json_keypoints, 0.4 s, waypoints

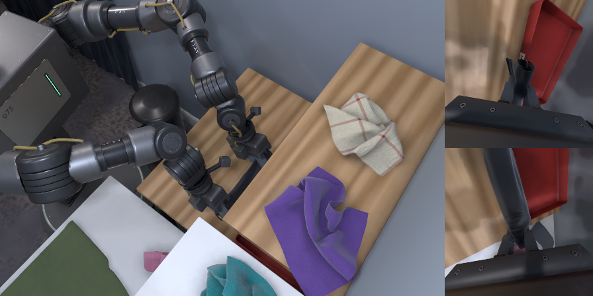R 704 -16 911, 49 -9 -87, 85 -17 50, 19. L 739 158 910, 49 -9 -87, 85 -17 50, 19. Base. Camera 858 -269 1842, -23 41 -88, 90 44 -3
{"right": {"points": [645.0, -4.9, 1014.8, 687.7, -13.1, 901.3, 720.5, -19.5, 920.7]}, "left": {"points": [681.0, 169.3, 1014.4, 755.9, 154.7, 919.8, 723.1, 161.2, 900.7]}, "base": [0.0, 0.0, 0.000]}

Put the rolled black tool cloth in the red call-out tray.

{"right": {"points": [736.9, -23.0, 969.4, 816.3, -38.8, 879.2, 837.3, -43.0, 904.5]}, "left": {"points": [773.5, 150.9, 969.2, 874.0, 131.0, 904.5, 853.3, 135.1, 879.4]}, "base": [-0.1, 0.0, 0.000]}
